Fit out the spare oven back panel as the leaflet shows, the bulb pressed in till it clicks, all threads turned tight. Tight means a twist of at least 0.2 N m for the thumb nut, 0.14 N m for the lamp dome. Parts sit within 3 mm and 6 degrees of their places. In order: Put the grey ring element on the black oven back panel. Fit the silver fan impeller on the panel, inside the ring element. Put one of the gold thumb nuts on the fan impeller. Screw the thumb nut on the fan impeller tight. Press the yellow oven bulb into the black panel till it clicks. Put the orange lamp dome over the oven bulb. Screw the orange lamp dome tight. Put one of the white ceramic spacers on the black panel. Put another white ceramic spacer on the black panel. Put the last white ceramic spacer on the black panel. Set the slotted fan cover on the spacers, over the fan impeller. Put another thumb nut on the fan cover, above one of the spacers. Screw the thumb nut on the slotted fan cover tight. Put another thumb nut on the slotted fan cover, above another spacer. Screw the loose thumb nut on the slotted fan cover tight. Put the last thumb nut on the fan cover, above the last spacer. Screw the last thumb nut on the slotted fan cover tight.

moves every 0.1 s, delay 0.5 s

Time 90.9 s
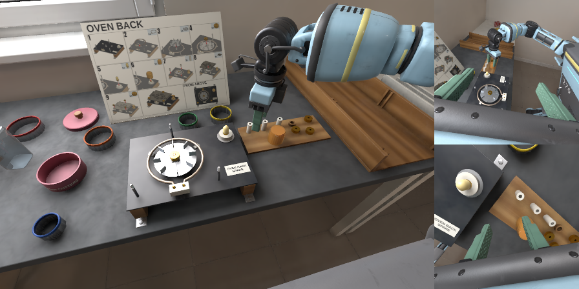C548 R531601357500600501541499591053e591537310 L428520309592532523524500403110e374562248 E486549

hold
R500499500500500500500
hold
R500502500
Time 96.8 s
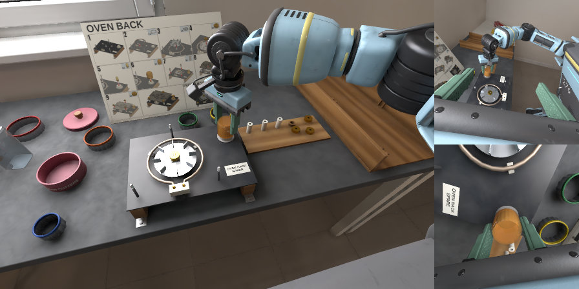C548 R506602353500600500433500574047e572540315 L428520309592532523524500403110e374562248 E486549

R500505500e499498500
R500503500
R500500500
hold
hold
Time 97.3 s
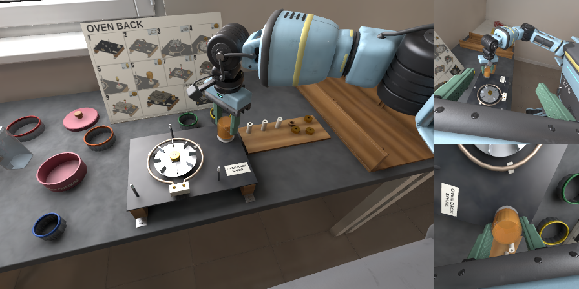C548 R507603353501600500433500574047e572540315 L428520309592532523524500403110e374562248 E486549

hold
hold
hold
R500500500500522500500
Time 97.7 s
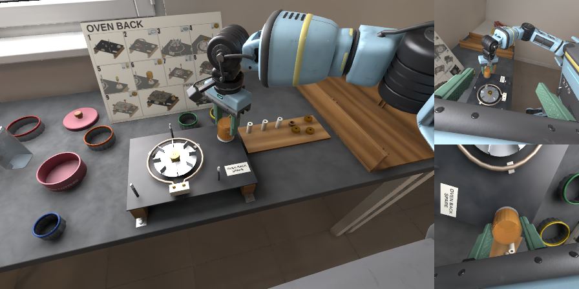C548 R506603354500600500433500574047e572539315 L428520309592532523524500403110e374562248 E486549

R500500500500544500500
R500500500500552500500
R500500500500553500500
R501500500500553500500e499495500
R501500500500553500500
R501500500500553500500
R501500500500553500500
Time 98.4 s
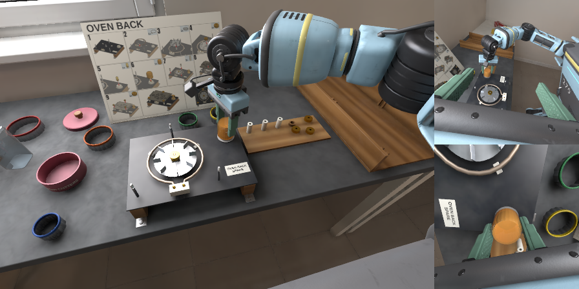C548 R506603353500600500460500592047e572539315 L428519309592532523524500403110e374562248 E486549

R501500500500553499500
R501500499500553499500e500495499
R501500499500553499500
R501500499500553499500
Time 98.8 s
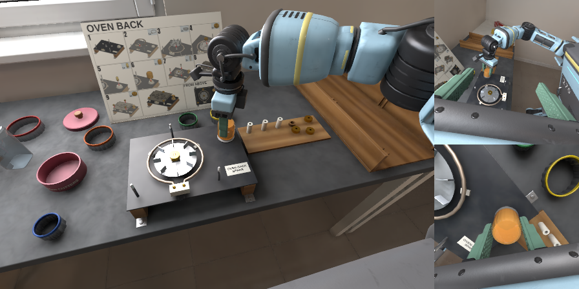C548 R507603354500600500538500592047e572538315 L428520309592532523524500403110e374562248 E486549

R501500499500552499500
R501500499500552499500e499494499
R501500499500553499500
R501501499500553499500
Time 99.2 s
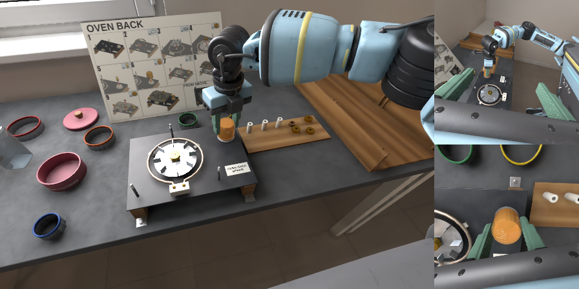C548 R507603354500600500593500537047e572537315 L428520309592532523524500403110e374562248 E486549

R501501499500553499500
R501501499499553499500e497492499
R501501499499553499500
R501501499499549499500
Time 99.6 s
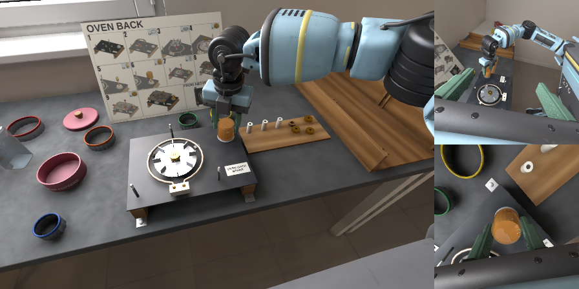C548 R507604354500600500591501459047e572535315 L428520309592532523524500403110e374562248 E486549

R501501499499530499500
R500500499499511499500
hold
hold
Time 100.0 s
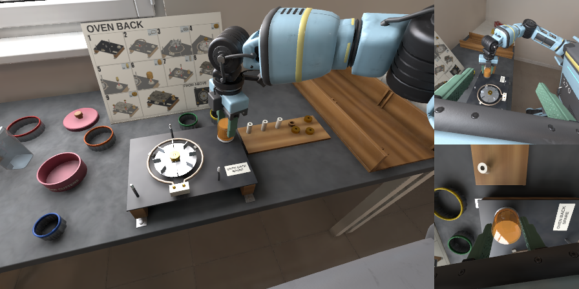C548 R506603354499600501534501406047e571533314 L428520309592532523524500403110e374562248 E486549

R501501499499500500511
hold
hold
R499499500
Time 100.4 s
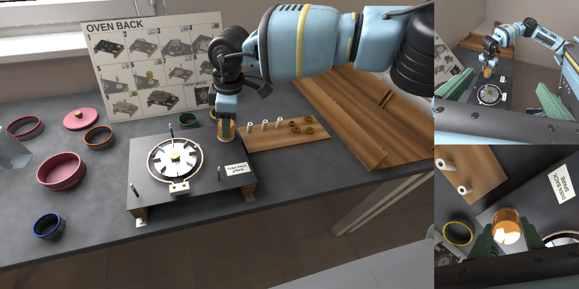C548 R507603354500600501487501401047e570531314 L428519309592532523524500403110e374562248 E486549

R499499500500496500500
R500500500500477500500
R500500500500457500500
R500500501500449500500
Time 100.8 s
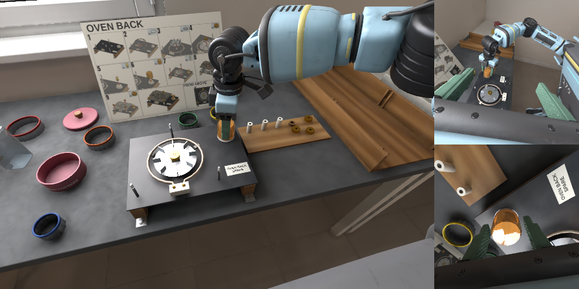C548 R507604353500600500486500401058e570531314 L428519309592532523524500403110e374562248 E486549

R500500501500447500500
R501500500500446500500
R500500500500447501500
R500500500500447500500e501502500
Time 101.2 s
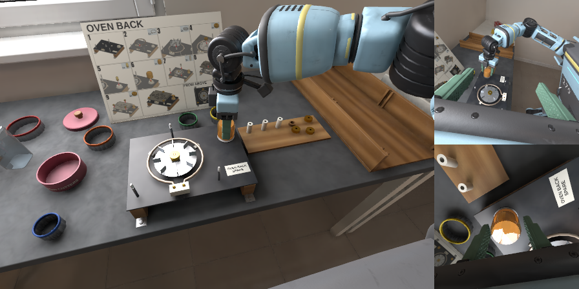C548 R507603353500600500501500400058e570532314 L428519309592532523524500403110e374562248 E486549

R500500500500446500500
R499500500500446500500
R500500500500447500500
R500500500500447501500
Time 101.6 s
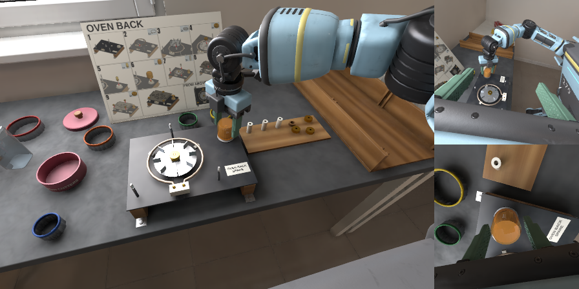C548 R507603353500600500572500431058e571534315 L428519309592532523524500403110e374562248 E486549

R500500500500447501500e501500500
R500501500500446500500
R499500500500446500500
R500501500499447500500
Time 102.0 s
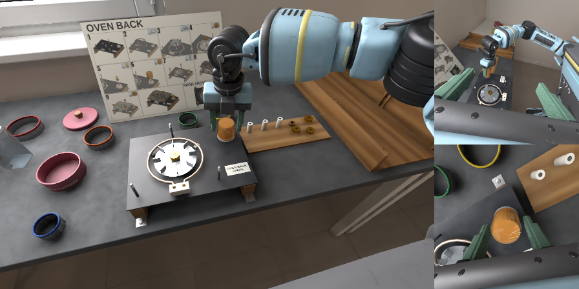C548 R507603353500600500600500505058e571536315 L428519309592532523524500403110e374562248 E486549

R500499500500447500500
R500500500500446500500
R500500500500446500500
R500500500500447500500e500500500
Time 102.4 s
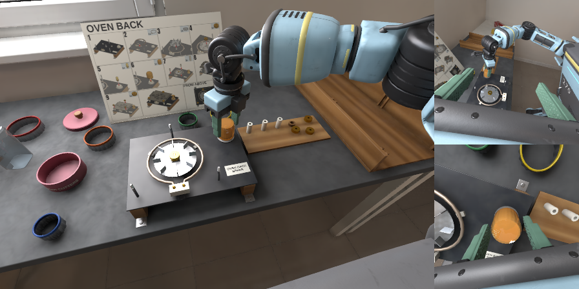C548 R507604354500600500565500576058e572537315 L428520309592532523524500403110e374562248 E486549

R500500500500447500500
R500500500500446501500
R500500500499447500500
R500500500500447500500
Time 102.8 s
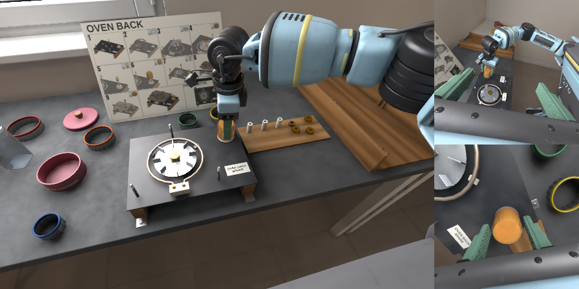C548 R507604353500600500490500599058e572539315 L428520309592532523524500403110e374562248 E486549

R500500500500447500500
R500500500500447500500e500499500
R500500500500447500500
R500500500500446500500
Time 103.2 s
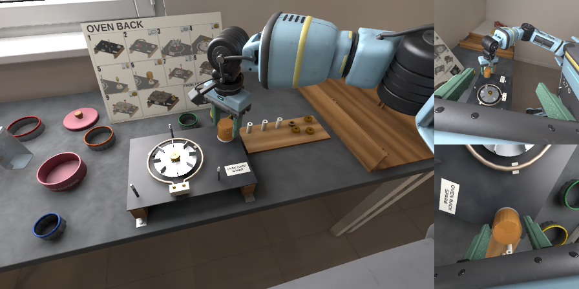C548 R507604353500600500421500561058e572540315 L428520309592532523524500403110e374562248 E486549

R500500500499450500500
R500500500500469500500
hold
R500500501500499500500
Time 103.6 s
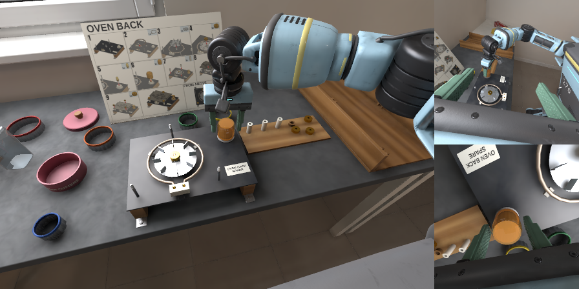C548 R507604353500600500401500485058e572541315 L428520309592532523524500403110e374562248 E486549

R500500501500500500496
R500500500
hold
hold
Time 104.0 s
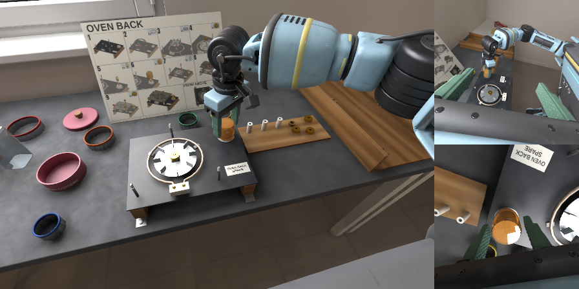C548 R507604353500600500432500427058e572542315 L428520309592532523524500403110e374562248 E486549

hold
R500500500500500500496
hold
R500500500500500500496
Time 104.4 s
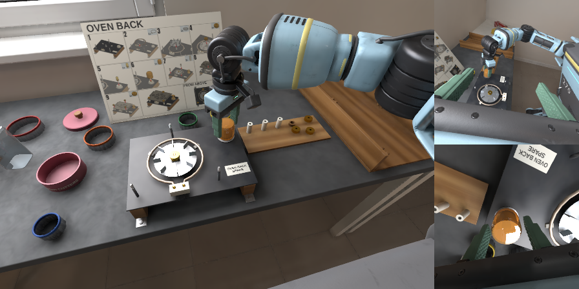C548 R507604353500600500433500426058e572542315 L428520309592532523524500403110e374562248 E486549

hold
R500500500500500500496
hold
hold
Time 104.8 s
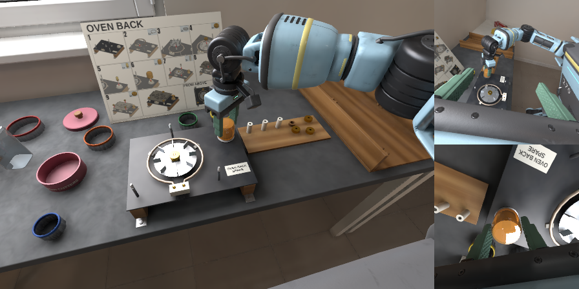C548 R507604353500600500433500426050e572542315 L428520309592532523524500403110e374562248 E486549

R500500500500504500500
R500500500500523500500
R500500500500543500500e499496500
R500500500500552500500
R500500500500553500500
R500500500500553500500
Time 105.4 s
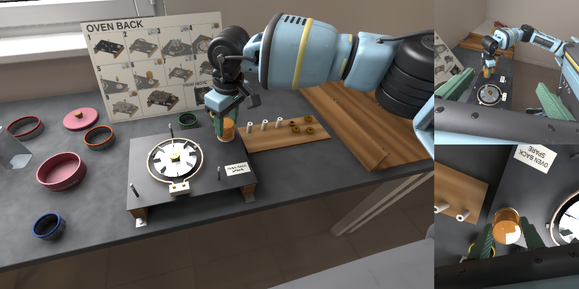C548 R507604353500600500432500426047e572542315 L428520309592532523524500403110e374562248 E486549

R500500500500554500500
R500500500500554500500e499496500
R500500500500554500500
R500500500500554500500
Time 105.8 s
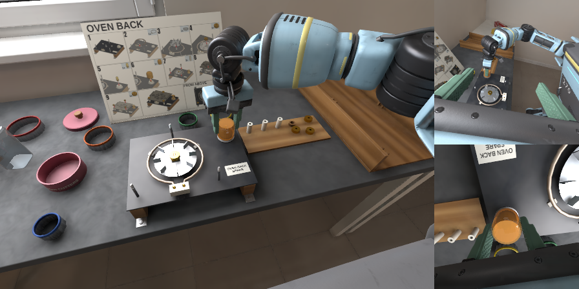C548 R507604353500600500402500481047e572541315 L428520309592532523524500403110e374562248 E486549

R500500500500553500500
R500500500500553500500
R500500500500554500500e499496500
R500500500500554500500
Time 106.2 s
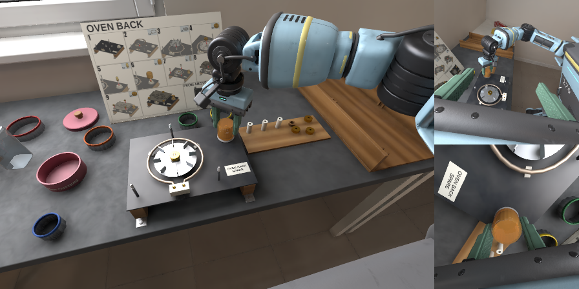C548 R507604354500600500419500558047e572540315 L428520309592532523524500403110e374562248 E486549

R500500500500554499500
R500500499500553499500
R500500499500553500500e499495500
R501500499500554500500
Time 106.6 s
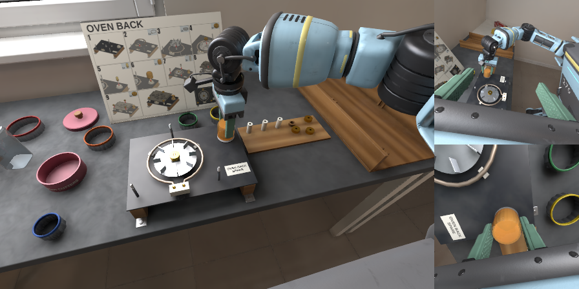C548 R507604354500600500486500599047e572540315 L428520309592532523524500403110e374562248 E486549

R501500499500554500500
R500500499500553499500
R500500499500554499500
R500500499500554500500e498495500
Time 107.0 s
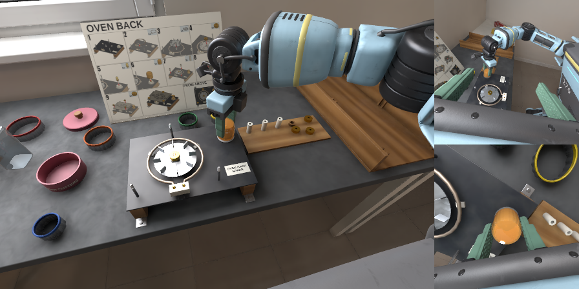C548 R506604353500600500562500578047e572538315 L428520309592532523524500403110e374562248 E486549

R501500499500553499500
R501501499500554499500
R501501499500554499500
R501501499499553499500e498494499
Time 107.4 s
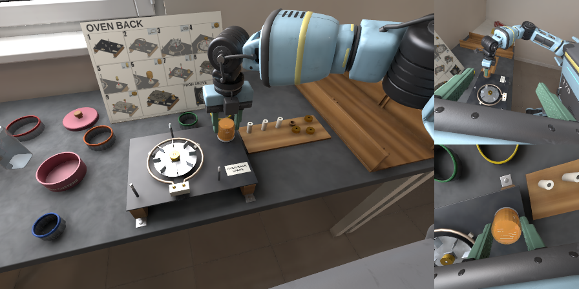C548 R507604353500600500600500508047e572536315 L428519309592532523524500403110e374562248 E486549

R501501499499553499500
R501501499500554499500
R501501499499550499500
R501501499499531500500
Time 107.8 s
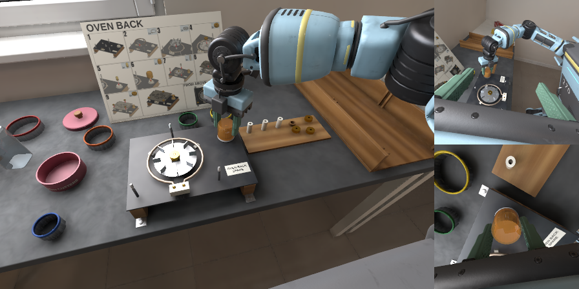C548 R507604353500600501574500433047e571535315 L428519309592532523524500403110e374562248 E486549

R501500499499511500500
hold
hold
R501500499499500499511
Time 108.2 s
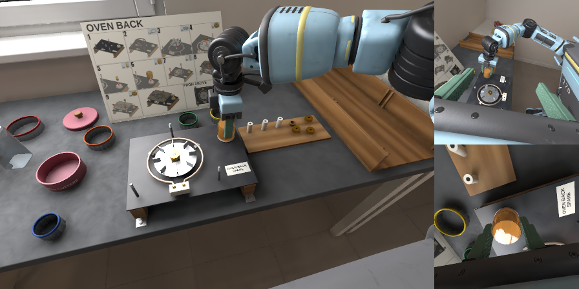C548 R507604353500600501503501400047e571532314 L428519309592532523524500403110e374562248 E486549

hold
R500500500
hold
R499500500500488501500
R500500500500466501500
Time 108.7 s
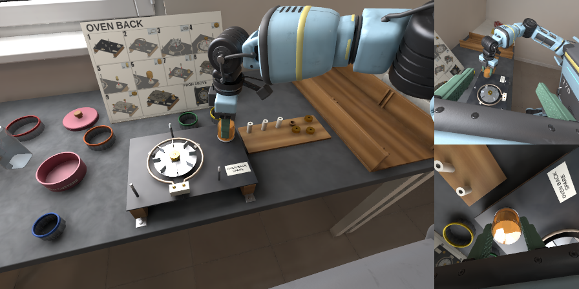C548 R507604353500600501485501401047e571532314 L428519309592532523524500403110e374562248 E486549

R500500500500451500500
R500500500500447500500
R500500500500446500500e501502500
R500500501500446501500
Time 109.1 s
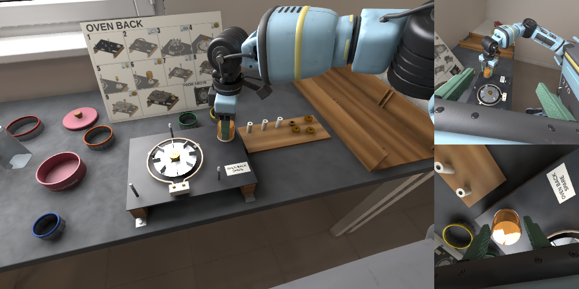C548 R507604353501600500484500401058e570532314 L428519309592532523524500403110e374562248 E486549

R500500500500447501500
R500501500500446500500
R500500500500446500500
R500500500500447500500e500501500
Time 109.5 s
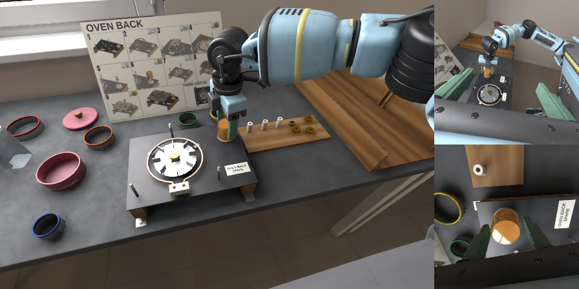C548 R507604353500600500546500411058e571534315 L428519309592532523524500403110e374562248 E486549

R500500500500447500500
R499499500500446500500
R500500500500446501500
R500500500500446501500
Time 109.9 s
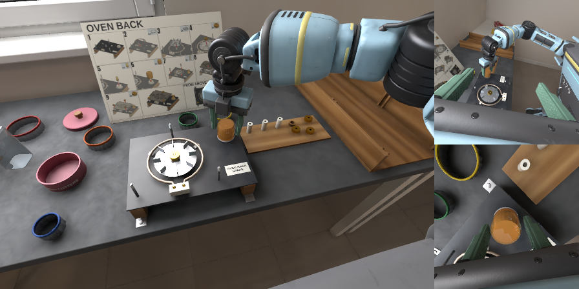C548 R507604353500600500596500473058e571536315 L428519309592532523524500403110e374562248 E486549

R500500500500446500500
R500500500500447500500e500500500
R500500500500447500500
R500500500500446500500
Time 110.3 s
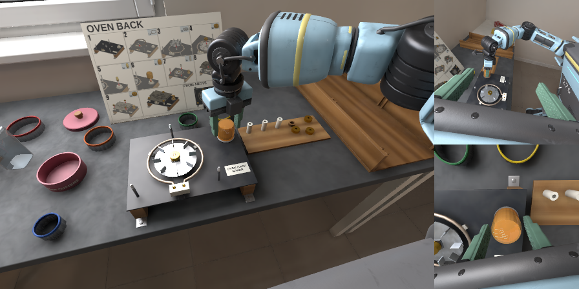C548 R506604353501600500586500551058e571537315 L428520309592532523524500403110e374562248 E486549

R500500500500446500500
R500500500500446500500
R500500500500447500500
R500500500499447500500e499500500
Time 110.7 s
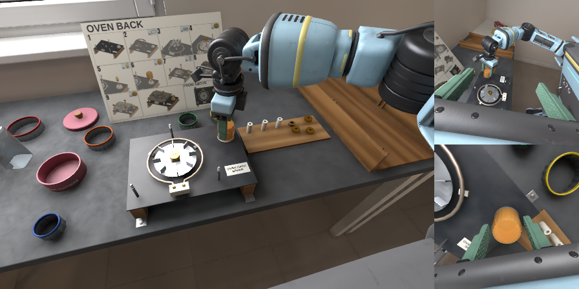C548 R507604353500600500521500598058e572539315 L428520309592532523524500403110e374562248 E486549

R500500500499446500500
R500500500500446500500
R500500500500446500500
R500500500500447501500
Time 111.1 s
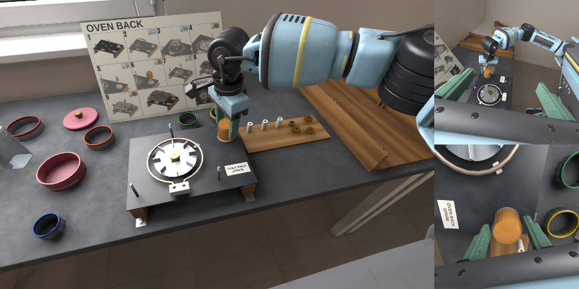C548 R507604353500600500443500582058e572540315 L428519309592532523524500403110e374562248 E486549

R500501500500447501500e501499500
R500500500500446500500
R500499500500458500500
R500500500500480500500
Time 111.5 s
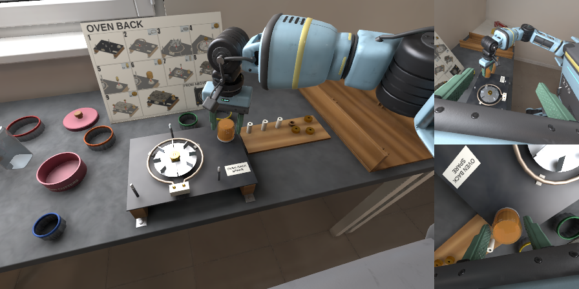C548 R507604353501600500401500515058e572541315 L428520309592532523524500403110e374562248 E486549

hold
hold
R500500500500500500496
hold
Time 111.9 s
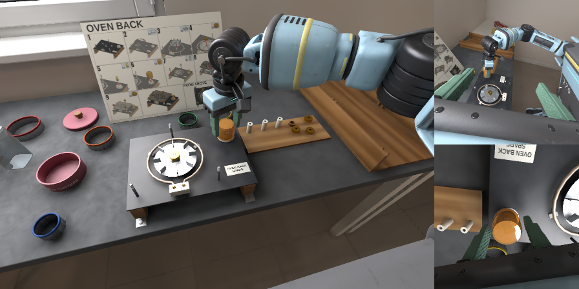C548 R507604353500600500421500439058e573541315 L428519309592532523524500403110e374562248 E486549

R500500500500501500496
hold
R500500500500500500496
hold
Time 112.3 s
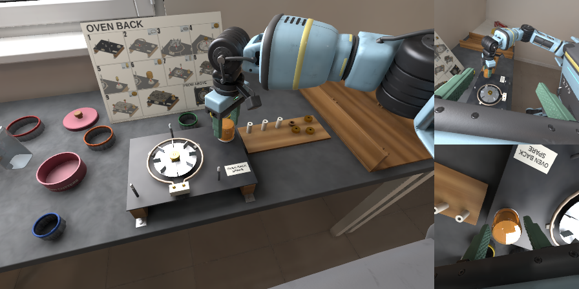C548 R507604353500600500433500426058e573541315 L428519309592532523524500403110e374562248 E486549

R500500500500500500496
hold
R500500500500512500500
R500500500500534500500
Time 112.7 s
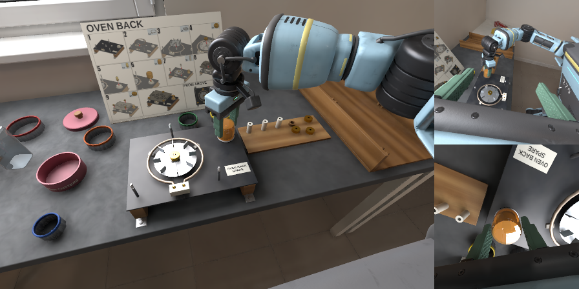C548 R507604353500600500433500426050e573541315 L428519309592532523524500403110e374562248 E486549

R500500500500549500500
R500500500500553500500
R500501500500553499500
R500501500500553499500e498497500
R500501500500554500500
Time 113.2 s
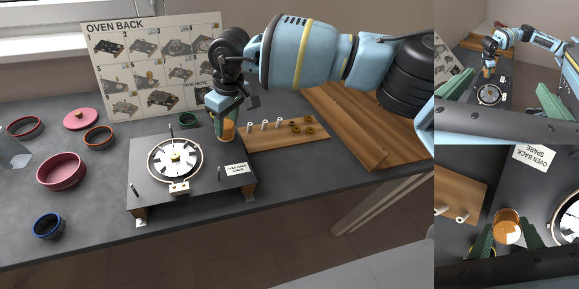C548 R507604353500600500431500428047e573541315 L428519309592532523524500403110e374562248 E486549

R500501500500554500500
R501501500500553499500e498496500
R501501500500553499500
R501501500500554500500
